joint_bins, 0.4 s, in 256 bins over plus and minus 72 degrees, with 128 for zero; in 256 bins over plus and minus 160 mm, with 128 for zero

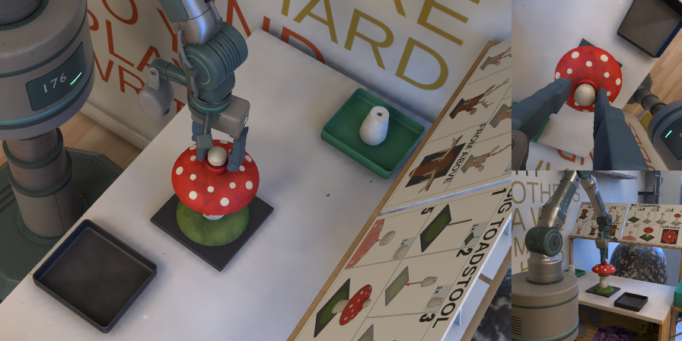R joints -1 31 111 0 39 -107, 537 5 215, -1 0 -100, -95 -30 1, 42. Torso joints 318. Camera 997 -574 1317, -29 46 -84, 77 63 8

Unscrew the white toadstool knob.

125 129 126 128 129 222 120 128
